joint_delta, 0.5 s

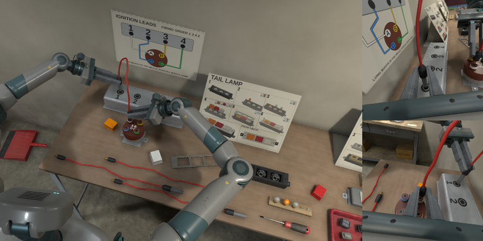R joints 85 35 -84 91 -56 49 -48, 666 13 152, 1 83 -56, 100 -1 1, 17. L joints 83 39 -80 67 -45 50 -62, 819 133 167, 30 -85 -44, -94 -34 0, 21. Torso joints 618. Base. Camera -49 -296 1221, 57 7 -82, 25 -96 9

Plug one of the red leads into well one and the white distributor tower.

R493501498503496494497483 L492502501504499495495479 B500500500
